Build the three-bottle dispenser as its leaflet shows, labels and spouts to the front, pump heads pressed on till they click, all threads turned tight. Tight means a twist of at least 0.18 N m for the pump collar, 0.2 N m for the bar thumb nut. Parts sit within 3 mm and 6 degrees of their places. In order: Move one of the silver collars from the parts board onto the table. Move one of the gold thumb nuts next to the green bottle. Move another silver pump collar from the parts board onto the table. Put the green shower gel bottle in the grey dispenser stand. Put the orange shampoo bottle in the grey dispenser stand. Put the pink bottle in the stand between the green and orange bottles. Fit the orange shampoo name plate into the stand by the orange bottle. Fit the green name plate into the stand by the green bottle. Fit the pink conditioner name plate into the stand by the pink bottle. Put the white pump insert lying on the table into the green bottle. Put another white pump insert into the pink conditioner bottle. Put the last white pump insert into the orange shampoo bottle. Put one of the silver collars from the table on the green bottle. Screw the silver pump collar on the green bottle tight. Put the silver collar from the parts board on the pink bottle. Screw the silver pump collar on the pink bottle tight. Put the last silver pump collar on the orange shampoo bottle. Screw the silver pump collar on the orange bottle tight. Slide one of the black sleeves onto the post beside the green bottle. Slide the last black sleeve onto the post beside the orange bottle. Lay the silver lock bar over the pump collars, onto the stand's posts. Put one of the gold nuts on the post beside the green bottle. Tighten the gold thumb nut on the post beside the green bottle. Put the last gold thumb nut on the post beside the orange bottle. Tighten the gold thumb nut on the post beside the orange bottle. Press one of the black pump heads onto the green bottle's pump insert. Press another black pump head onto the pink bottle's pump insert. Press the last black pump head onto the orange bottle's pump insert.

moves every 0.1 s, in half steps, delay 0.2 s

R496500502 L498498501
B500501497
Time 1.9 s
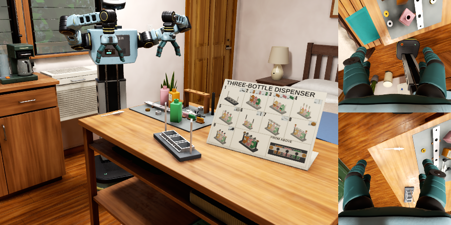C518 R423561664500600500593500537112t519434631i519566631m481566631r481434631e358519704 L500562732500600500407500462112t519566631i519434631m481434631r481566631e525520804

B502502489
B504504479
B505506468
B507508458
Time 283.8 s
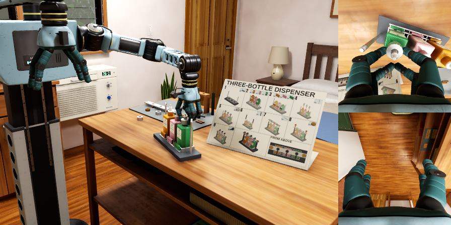C518 R433542444500600500574500567112t519434631i519566631m481566631r481434631e358501458 L521602543500600500437501578029t518522630i519477631m481493626r481507626e483543610

Lt500502501i500498500m500485505r500515505
Lm500490503r500510503
hold
L496498502500492500500
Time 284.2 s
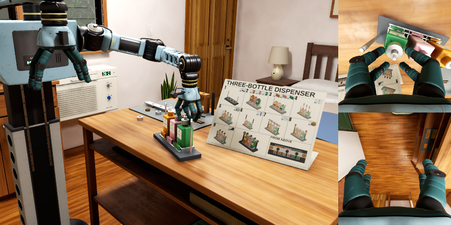C518 R433542444500600500574500567112t519434631i519566631m481566631r481434631e358501458 L521602543500600500437500578040t518528630i519472631m481479630r481521630e483543610

L491494505500454500500m500498500r500502500
L487492509500410500500
L480492510500376500500
L476494510500360500500
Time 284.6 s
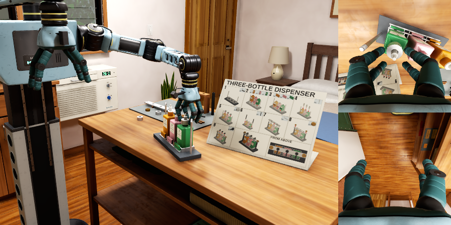C518 R433542444500600500574500567112t519434631i519566631m481566631r481434631e358501458 L521602543500600500432500574039t518527631i519472631m481474631r481526631e483543610

L473496505500354500500
L473498500500352500500
L475498495500352500500
L476498492500352500500e501500497
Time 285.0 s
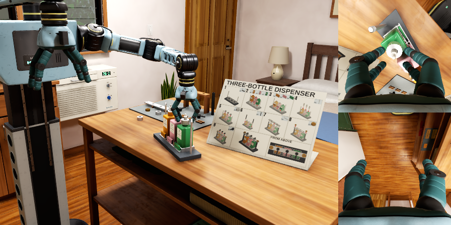C518 R433542444500600500574500567112t519434631i519566631m481566631r481434631e358501458 L518601544500600500401500512039t518527631i519472631m481473631r481527631e482542612

L477498487500352500500
L481498485500350500500
L484498481500350500500
L489498479500350500500
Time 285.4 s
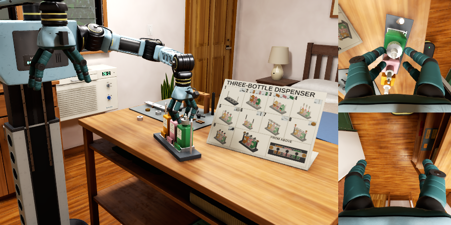C518 R433542444500600500574500567112t519434631i519566631m481566631r481434631e358501458 L515601543500600500424500436039t518527631i519472631m481473631r481527631e482543613

L493498477500352500500
L497500477499352498500
L503502476499352498500
L508504480499358498500
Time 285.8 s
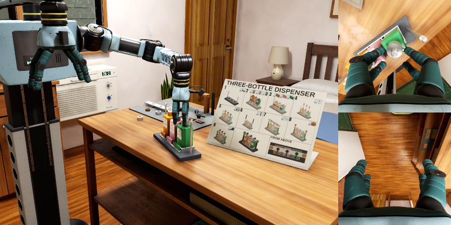C518 R433542444500600500574500567112t519434631i519566631m481566631r481434631e358501458 L513601540500600500495500400039t518527631i519472631m481473631r481527631e482544610

L504502487500396500500
hold
hold
L497498499
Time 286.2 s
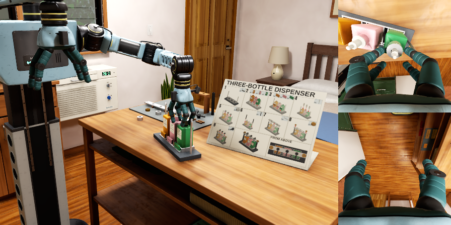C518 R433542444500600500574500567112t519434631i519566631m481566631r481434631e358501458 L514602537500600500565500424038t518527631i519472631m481473631r481527631e483546607

hold
hold
Lt500494500i500506500m500506500r500495500
Lt500488500i500512500m500512500r500489500
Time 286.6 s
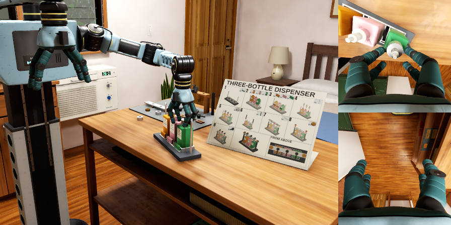C518 R433542444500600500574500567112t519434631i519566631m481566631r481434631e358501458 L514602536500600500573500432038t518527631i519472631m481473631r481527631e483547606

Li500512500r500489500
Lt500497499i500506499m500505499r500495499
Lt500486494i500523490m500518492r500482492
Lt500476487i500538478m500531481r500469481
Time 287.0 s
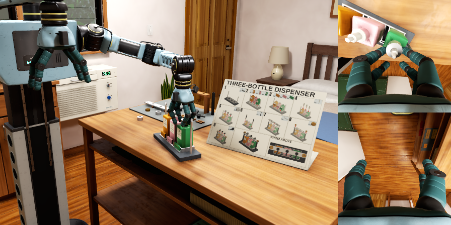C518 R433542444500600500574500567112t519434631i519566631m481566631r481434631e358501458 L514602536500600500573500431027t518521632i519477632m481482631r481518631e483547606

Lt500471484i500542473m500533477r500466477
Lt500470484i500544472m500526482r500474482
Lt500469484i500544471
hold
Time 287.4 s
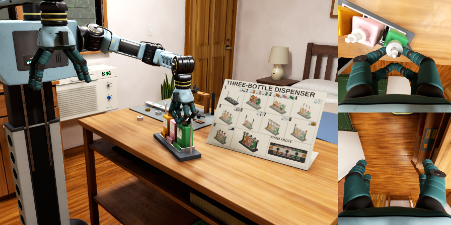C518 R433542444500600500574500567112t519434631i519566631m481566631r481434631e358501458 L514602536500600500573501432023t518519630i519480631m481495625r481505625e483547606

Lm500526482
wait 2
L493498504499530498500
L490498507499562498500
L489498513499586498500
L489498514499596498500
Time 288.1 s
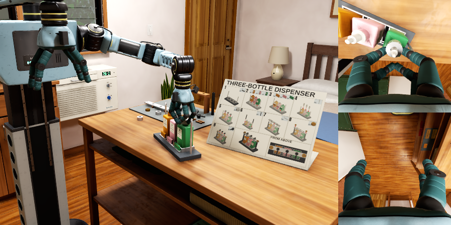C518 R433542444500600500574500567112t519434631i519566631m481566631r481434631e358501458 L514602536500600500568500426023t518519630i519480631m481496626r481505625e483547606

L492498515500600500500
L492498515500602500500
L497498515500602500500
L499498516500602500500
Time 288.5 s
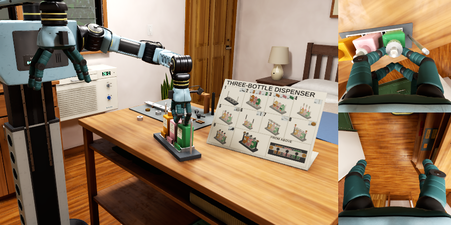C518 R433542444500600500574500567112t519434631i519566631m481566631r481434631e358501458 L513602539500600500522500402023t518518630i519480631m481496626r481505625e482546609

L501498515500602500500
L501498515500602500500t501471485i500545470r500474481
L504498516500602500500
L505498513500602500500
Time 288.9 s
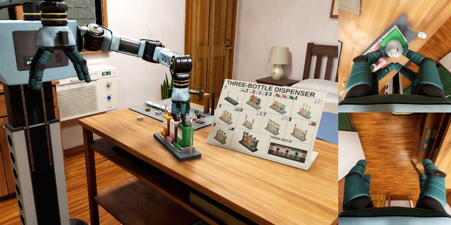C518 R433542444500600500574500567112t519434631i519566631m481566631r481434631e358501458 L513602541500600500467500406023t518518630i519480631m481496626r481505625e482544611

L508498512500602500500
L510498511498602501500
L513498507500602500500t499484492i500524483m500526482r500474482
L512500505500596500500t499487495i500520488m500521487r500478488
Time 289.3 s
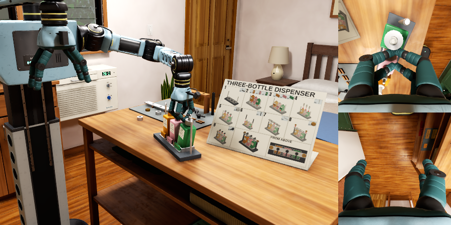C518 R433542444500600500574500567112t519434631i519566631m481566631r481434631e358501458 L514602543500600500421501438000t519506625i519497625m481496626r481505625e482543613

L508500503500570500500t500509506i500489506m500490505r500510506
L504500500500540500500t500509505m500490505
Lr500509504
Li500489505
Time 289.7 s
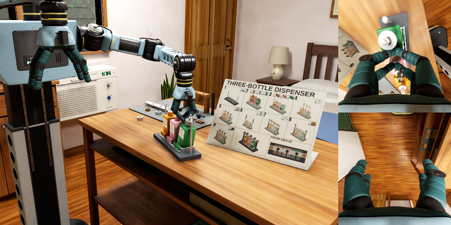C518 R433542444500600500574500567112t519434631i519566631m481566631r481434631e358501458 L516602545500600500402500481000t519509629i519495627m481493628r481507628e482542613

Li500488505
Li500487505
L499500498500500500500i500487504
Li500489503
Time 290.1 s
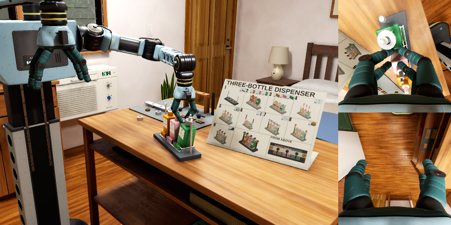C518 R432542445500600500574500567112t519434631i519566631m481566631r481434631e358501458 L517601545500600500401500486008t519515631i519490629m481486631r481514631e482542613

Li500490502
hold
Li500497501
Li500500501
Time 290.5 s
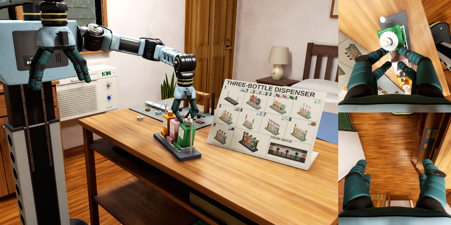C518 R433542444500600500574500567112t519434631i519566631m481566631r481434631e358501458 L517602545500600500401500486019t519515631i519480632m481486631r481514631e482542613

Lt500510500i500492499m500490500r500510500
Lt500520500i500484498m500484500r500516500
Li500484498m500485500
Li500494499
Lt500501500i500502499
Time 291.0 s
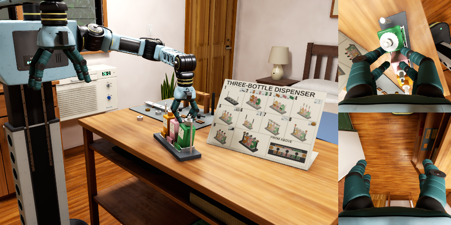C518 R433542444500600500574500567112t519434631i519566631m481566631r481434631e358501458 L517602545500600500401500486035t519523631i519472632m481479631r481521631e482542613

Lt500498500i500505500r500502500
Lt500497500i500504500
hold
hold
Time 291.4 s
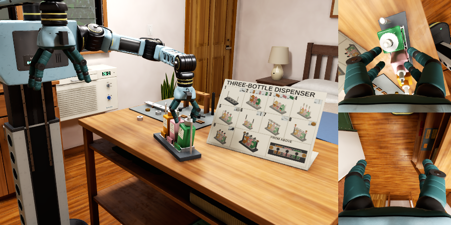C518 R433542444500600500574500567112t519434631i519566631m481566631r481434631e358501458 L517602545500600500401500486050t519533631i519466631m481469631r481530631e482542613

Li500501500
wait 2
L503494496504498503500
L507490492508496507500
L511488483515494512500
L511490478519492515500
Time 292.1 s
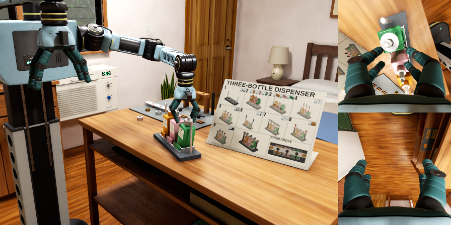C518 R433542444500600500574500567112t519434631i519566631m481566631r481434631e358501458 L517601544499600501401499485046t519531631i519469631m481469631r481531631e482542613

L510492477522492516500
L505492479518492513500
L502494486514494509500
hold
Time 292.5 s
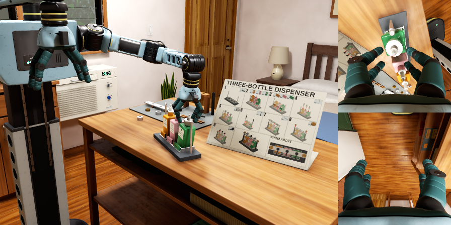C518 R433542444500600500574500567112t519434631i519566631m481566631r481434631e358501458 L519600541490599510402493481046t519531631i519469631m481469631r481531631e484544603

hold
hold
hold
hold
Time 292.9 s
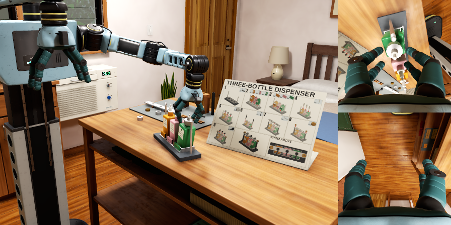C518 R433542444500600500574500567112t519434631i519566631m481566631r481434631e358501458 L520600540487598514403491478046t519531631i519469631m481469631r481531631e484544597

L497498499t500488500i500512500m500512500r500488500
L496498497
Lt500488500i500512500m500512500r500488500
Lt500498499i500504499m500503499r500497499
Lt500492496i500515494m500512495r500488495
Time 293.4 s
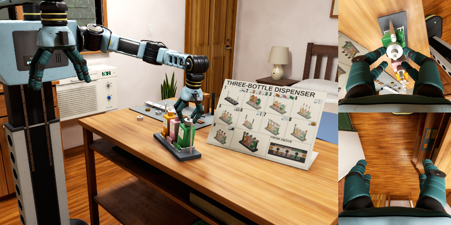C518 R433542444500600500574500567112t519434631i519566631m481566631r481434631e358501458 L520600540487598514403491478028t519522631i519477632m481478631r481522631e484544597

Lt500484493i500527488m500522489r500478489
Lt500480491i500532484m500526486r500474486
Li500530485m500518490r500482490
Lt500479492i500532485m500514493r500486493
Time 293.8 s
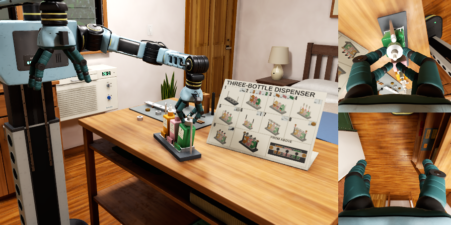C518 R433542444500600500574500567112t519434631i519566631m481566631r481434631e358501458 L520600540487598515403491478025t519520630i519479631m481493625r481506625e484544596

hold
Li500532484
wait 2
L496496502497500499500
L494496505496500497500
L491496509493500495500
L489498513491500491500
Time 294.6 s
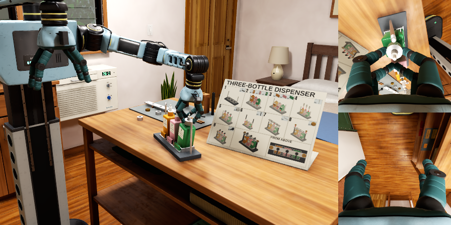C518 R433542444500600500574500567112t519434631i519566631m481566631r481434631e358501458 L520600540488598514403491478025t519520630i519479631m481494625r481505625e484544597

L487498514488500490500
L488498515488500490500
L488498515488500490500
L487500514488500490500
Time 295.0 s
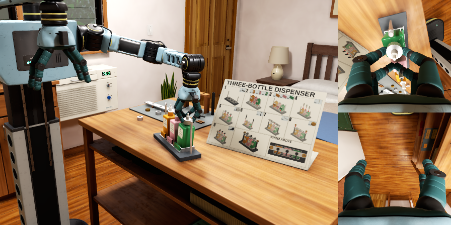C518 R433542444500600500574500567112t519434631i519566631m481566631r481434631e358501458 L518600541492599509402494479025t519520630i519479631m481494625r481505625e484544602

L487498514488500490500
L488498511489500492500
L491498509492500493500
L494502505
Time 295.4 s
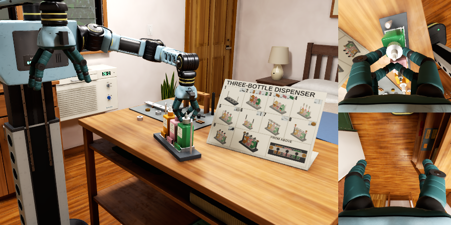C518 R433542444500600500574500567112t519434631i519566631m481566631r481434631e358501458 L517600543498600503402499479024t519520630i519479631m481494625r481505625e483543610

L495506503
L496508500
L497508499
L498506501
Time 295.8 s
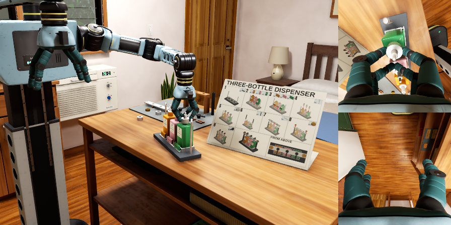C518 R433542444500600500574500567112t519434631i519566631m481566631r481434631e358501458 L516601544500600500402500479024t519520630i519479631m481494625r481505625e482542613

L496504502
L496502502
hold
hold
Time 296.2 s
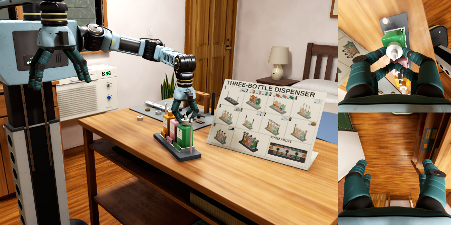C518 R433542444500600500574500567112t519434631i519566631m481566631r481434631e358501458 L517602544500600500402500479024t519520630i519479631m481494625r481505625e482543613

hold
hold
L496500500
hold
L496500502
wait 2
Lt500473487i500542474m500523484r500477484
Lt500471486i500544472m500525482r500475482
Li500544471m500525482r500475482
L497498499500502500500
L498498501500508500500
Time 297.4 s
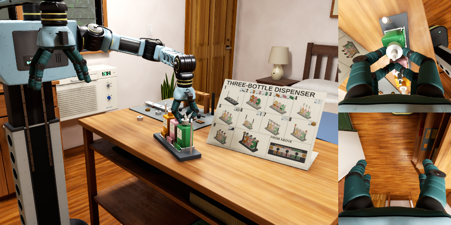C518 R433542444500600500574500567112t519434631i519566631m481566631r481434631e358501458 L516602544500600500402500479024t519519630i519479631m481495625r481505625e482543613

L498498501500514500500
L500500500500518500500
L501498502500520500500
hold
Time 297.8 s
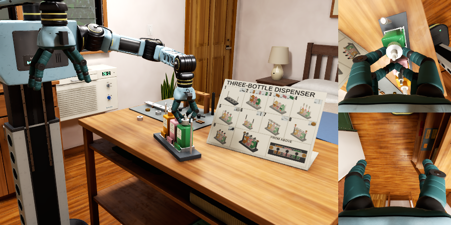C518 R433542444500600500574500567112t519434631i519566631m481566631r481434631e358501458 L517602544500600500401500484024t519519630i519479631m481495625r481505625e482543613

L498498501
L498498501500504500500
hold
hold
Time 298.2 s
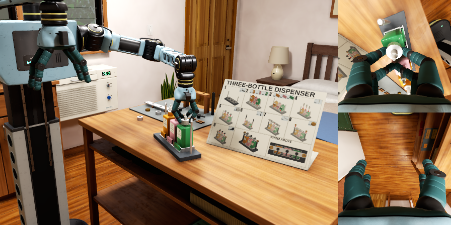C518 R433542444500600500574500567112t519434631i519566631m481566631r481434631e358501458 L517602544500600500400500491024t519519630i519479631m481495625r481505625e482543613

hold
L498500501500508500500
L500500500502516499500
L500498500502522499500
L500498500500524500500
